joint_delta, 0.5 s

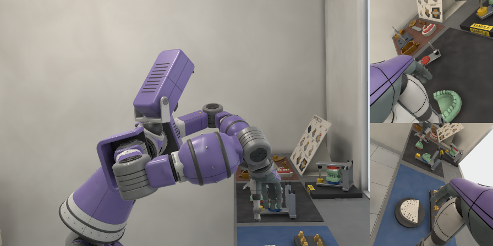R joints 136 80 -91 90 123 -82 -57, 468 -369 182, 0 0 -100, 36 93 0, 85, tips 15 -3 125, 21 97 125, 4 97 125, -13 97 121. L joints -40 134 64 117 75 -104 145, 479 258 80, -1 0 -100, -20 -98 0, 87, tips 15 4 125, 21 -97 125, 4 -97 125, -12 -99 122. Torso joints 335. Base. Camera 401 -1424 558, -12 99 -12, 99 11 -6

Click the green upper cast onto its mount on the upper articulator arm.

Rt500500500i500501500m500500500r500500500 L484500491498483518510501t500500500i500500501m500500500r500500500 B500500500
